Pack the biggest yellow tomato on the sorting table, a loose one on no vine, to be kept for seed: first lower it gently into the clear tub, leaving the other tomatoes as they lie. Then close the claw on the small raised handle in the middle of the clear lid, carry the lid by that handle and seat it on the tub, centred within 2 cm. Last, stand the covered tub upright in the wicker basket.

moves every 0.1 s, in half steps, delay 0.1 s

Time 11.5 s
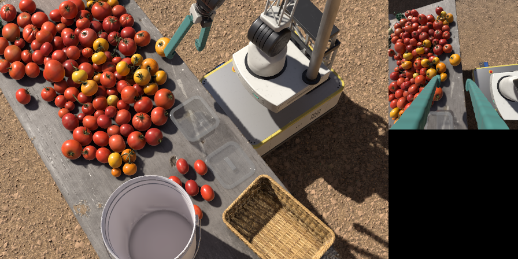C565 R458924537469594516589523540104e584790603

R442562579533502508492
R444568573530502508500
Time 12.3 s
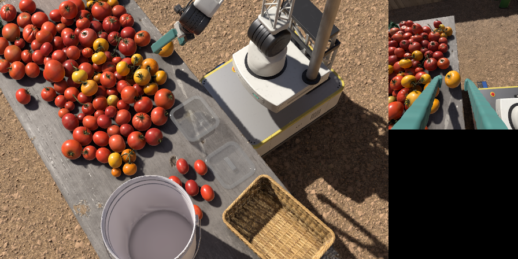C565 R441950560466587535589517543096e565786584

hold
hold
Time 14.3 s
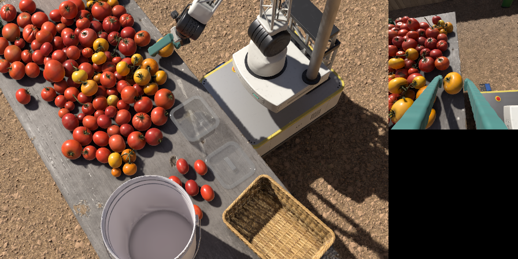C565 R435964566465587536588518544089e554786576

hold
hold
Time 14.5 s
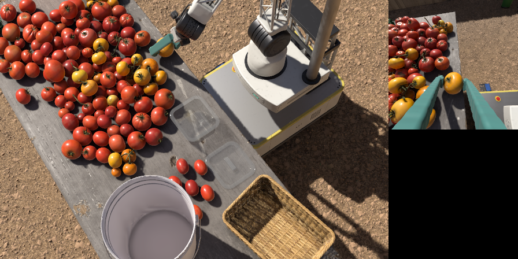C565 R435964566465587536588518544081e553786576

hold
hold
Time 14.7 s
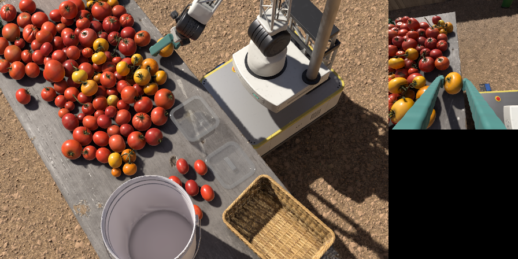C565 R435964566465587536588518544077e553786576

hold
R502482510
R505464518
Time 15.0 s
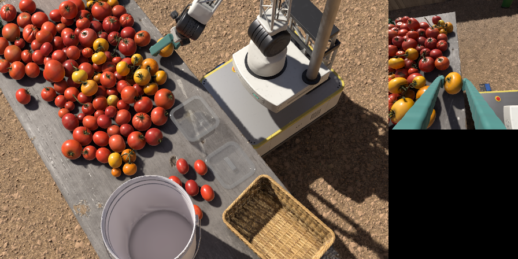C565 R435964566465587536588517544077e555786577

R508446528
R511436533
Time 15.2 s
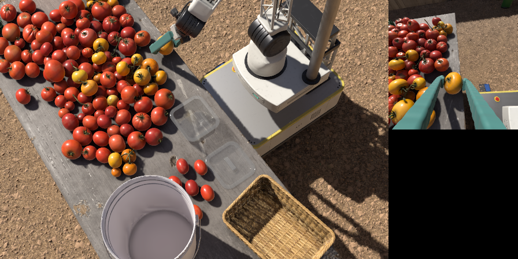C565 R435961567465587535588518544077e558786578

R514422533
R516416524503498500500
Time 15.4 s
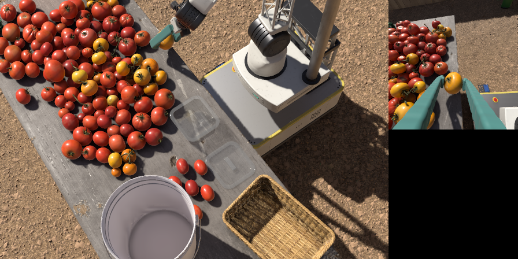C565 R437952572465587535588518544077e570787584

R517422499505480497500
R517432475510462495500
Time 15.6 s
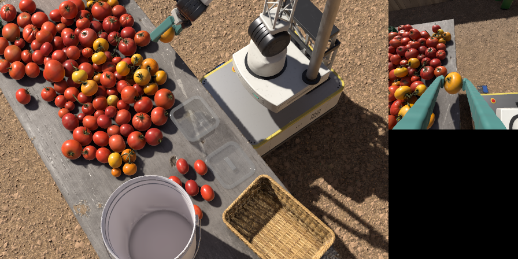C565 R438945574465587534588517545077e574787586

R517442454509452492500
R516450442509448489500
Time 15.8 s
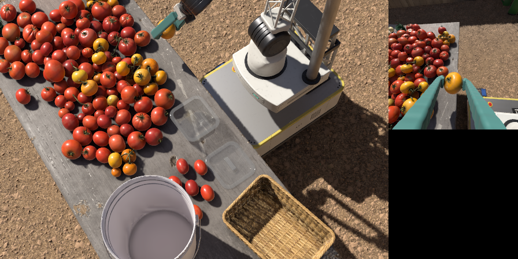C565 R441937570461586532579513560077e584789593

R516460437508448488500
R517468435508448488500
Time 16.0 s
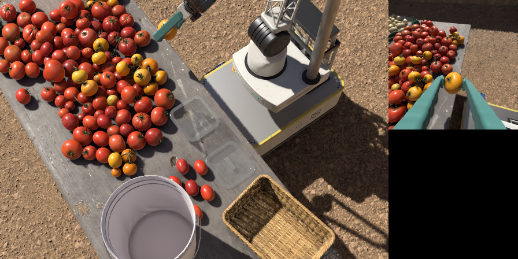C565 R442933565459587529570509571077e586790595

R521474428508446488500
R523478419508446488500
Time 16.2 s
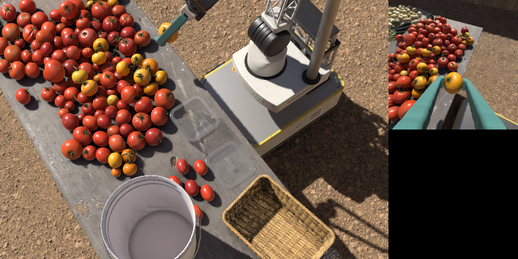C565 R444928557457588523551502586077e589791601

R525484410506448487500
R526488403506448487500
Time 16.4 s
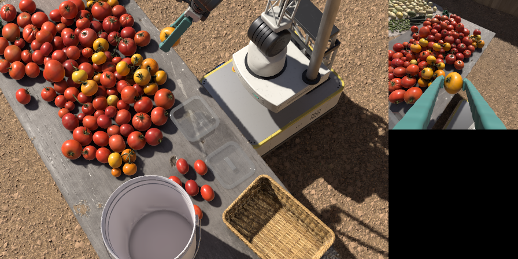C565 R447926548457588518534497594077e588791604

R527492396505446488500
R531496392505448488500
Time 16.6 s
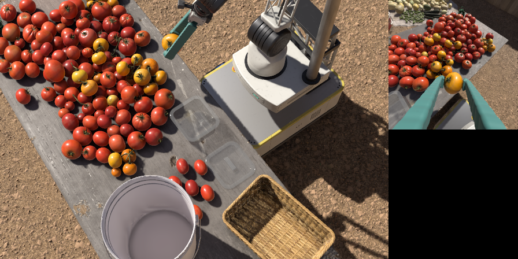C565 R449925540457589515520494598077e587791605

R530498396505448486500
R527500402505446486500
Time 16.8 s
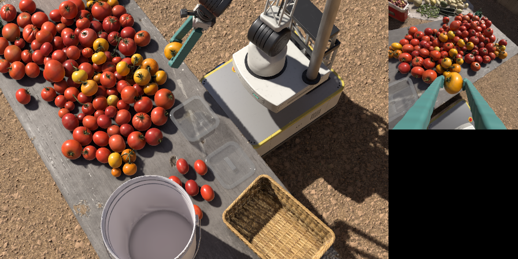C565 R452925529458590509501490600077e583791606

R526500403505446486500
R526500400506448490500
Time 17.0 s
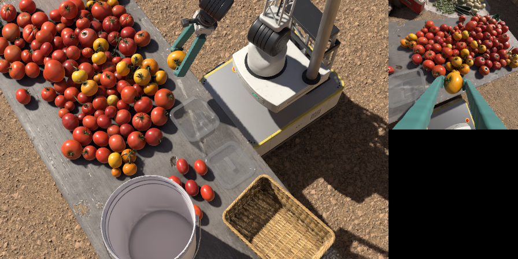C565 R455925519461592505481487597077e580790604

R528504395506448490500
R531504392505448488500
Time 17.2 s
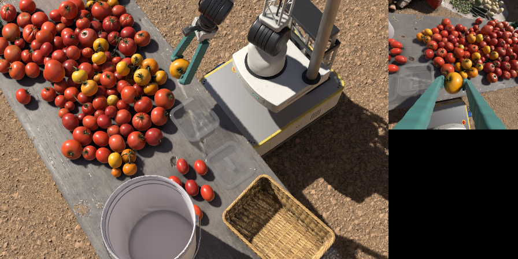C565 R459925506465594500459484590077e573788600

R530508396505448486500
R527510402506448487500
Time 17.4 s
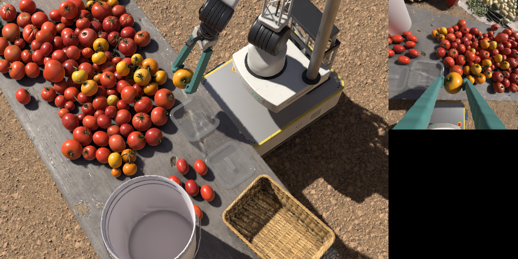C565 R462925495469595497442484580077e568787595

R524514409505446488500
R523516419505446488500
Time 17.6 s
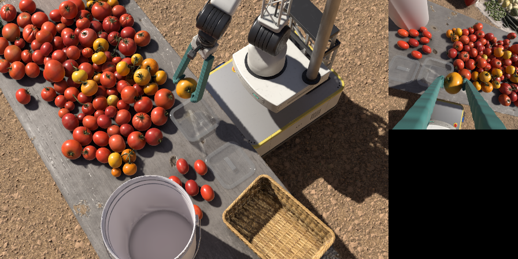C565 R465926487473596495431484570077e565787592

R517520432505450488500
R515522444506454490500
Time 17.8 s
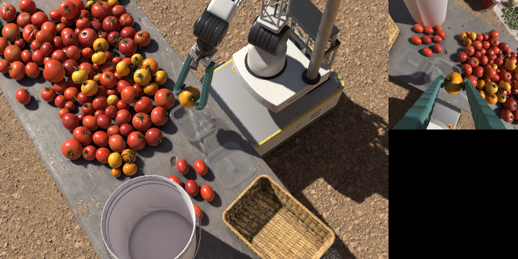C565 R468928477479598493415486551077e559786583

R511520454505462491500
R509518465502474494500
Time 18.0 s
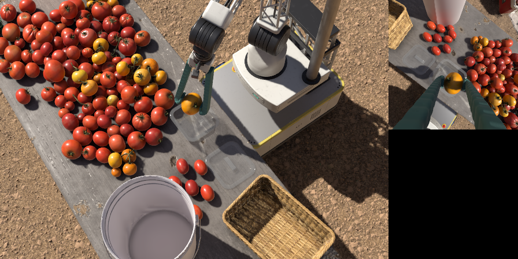C565 R469930472483598493409487539077e557786581

R505510483500486497500
hold
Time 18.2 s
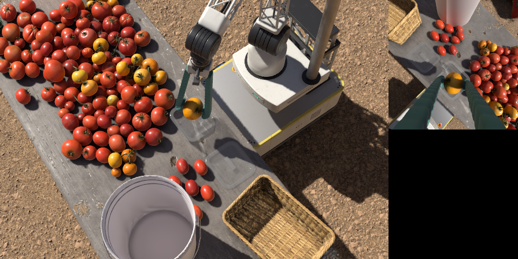C565 R470933468486599493405489528077e553786576

hold
hold
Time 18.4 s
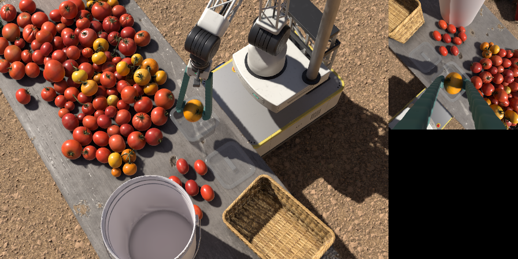C565 R470933468487599492404489527077e554786576

hold
R500518500
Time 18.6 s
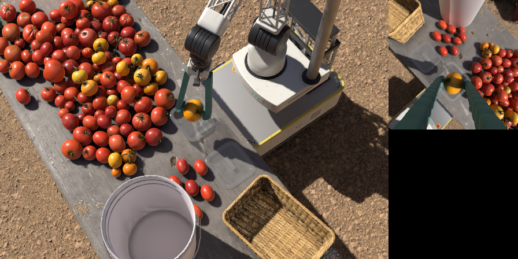C565 R470933468487599492404489527077e554786576

R497538500
R497558500
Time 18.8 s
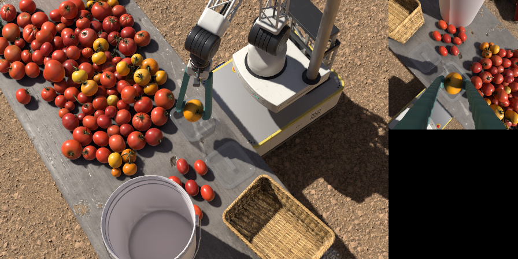C565 R470935468487599492404489527077e553786575

R497568500
R500576500
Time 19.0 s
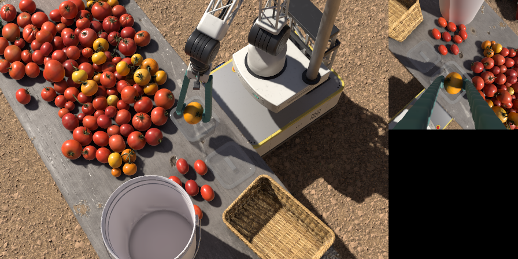C565 R470942468487599492404489527077e551786572

R500574500
R500560500
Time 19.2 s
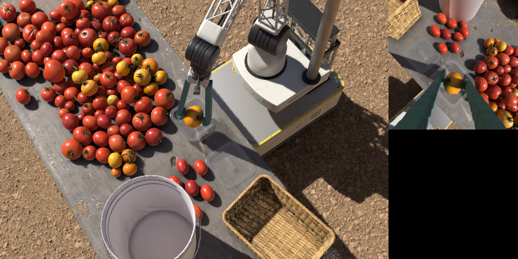C565 R470949468487599492404489527077e549786570

R502546501
R502530501
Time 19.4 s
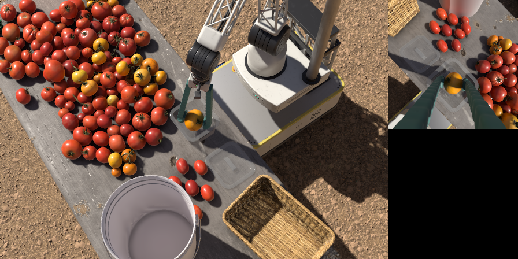C565 R470956468486599492404489527077e547786567

R502520501
R500514500
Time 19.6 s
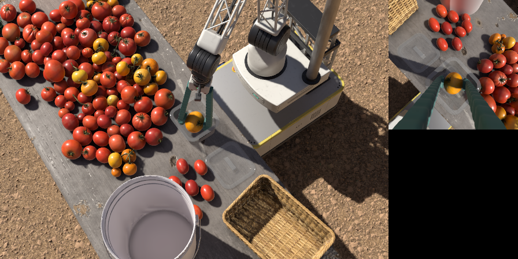C565 R470960468486599492404489527077e546786565

R500514500500500500510
R500510500500500500505
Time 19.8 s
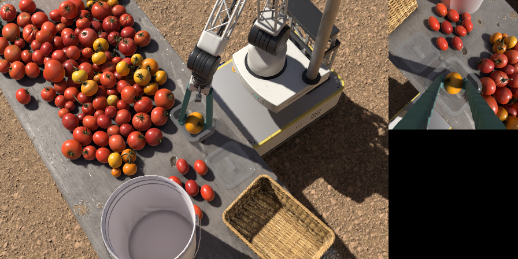C565 R470962468486599492404489527077e545786564

hold
hold
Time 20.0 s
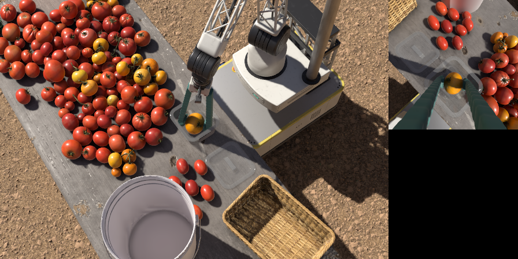C565 R470963468486599492404489527077e545786564

hold
hold
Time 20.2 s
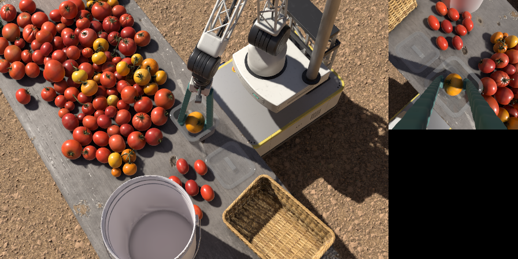C565 R470963468486599492404489527082e545786564

hold
hold
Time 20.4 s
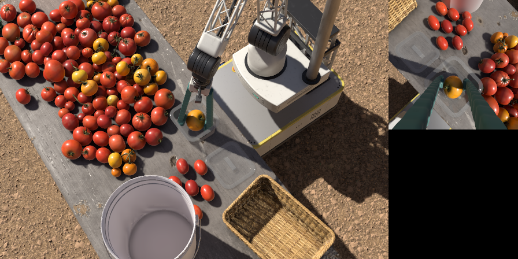C565 R470963468486599492404489527082e545786564

hold
R502476501500500500503
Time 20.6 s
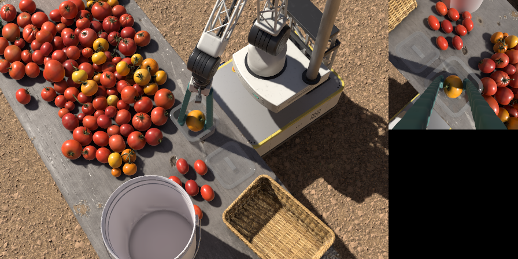C565 R470963468486599492404489527082e545786564

R502452501
R503428503
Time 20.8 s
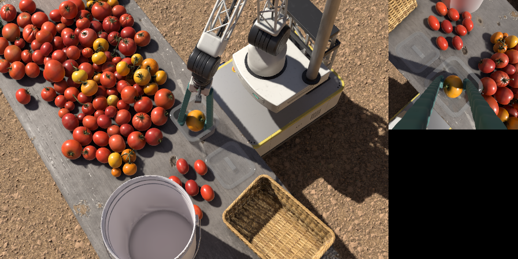C565 R470961468486599492404489527082e546786565

R504418501501500498460
R508412499
